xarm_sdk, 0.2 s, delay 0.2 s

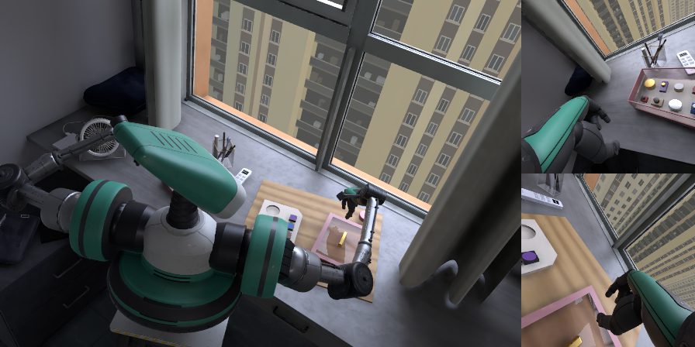R 557 -461 885, 0 0 -100, 95 30 0, 19, tips 15 23 125, 15 70 126, 6 44 74, -10 40 66, -22 39 60. L 453 282 1030, 0 -1 -100, -99 -17 0, 23, tips 15 -21 124, 15 -73 126, 7 -44 74, -10 -40 66, -22 -39 60. Base. Camera -625 -201 2046, 74 5 -67, 18 -98 13
right.set_servo_cartesian([556.6, -460.8, 885.4, 179.8, 0.1, 107.3])
right.set_gripper_position(170)
right.move_thumb(15.1, 22.9, 124.5)
right.move_index(15.3, 70.4, 125.6)
right.move_middle(6.5, 43.8, 73.7)
right.move_ring(-10.0, 40.1, 65.8)
right.move_little(-21.6, 38.7, 60.0)
left.set_servo_cartesian([452.9, 281.8, 1029.6, 179.9, -0.4, -80.3])
left.set_gripper_position(203)
left.move_thumb(14.9, -20.7, 124.2)
left.move_index(14.8, -73.3, 125.7)
left.move_middle(6.5, -43.9, 73.7)
left.move_ring(-10.1, -40.3, 66.0)
left.move_little(-21.5, -39.2, 59.6)
base.move(0.0, 0.0, 0.0)

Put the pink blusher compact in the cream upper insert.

right.set_servo_cartesian([589.1, -512.1, 879.7, 179.9, 0.0, 89.7])
right.set_gripper_position(166)
right.move_thumb(14.9, 23.1, 124.5)
right.move_index(15.1, 70.9, 125.7)
right.move_middle(6.5, 43.9, 73.9)
right.move_ring(-10.1, 40.1, 65.3)
right.move_little(-21.3, 38.7, 60.0)
left.set_servo_cartesian([452.8, 281.8, 1029.6, 179.9, -0.4, -80.3])
left.set_gripper_position(209)
left.move_thumb(15.1, -20.9, 124.2)
left.move_index(14.7, -72.9, 125.7)
left.move_middle(6.5, -44.0, 74.0)
left.move_ring(-10.1, -40.5, 65.4)
left.move_little(-20.7, -39.3, 59.6)
base.move(0.1, 0.1, 0.0)
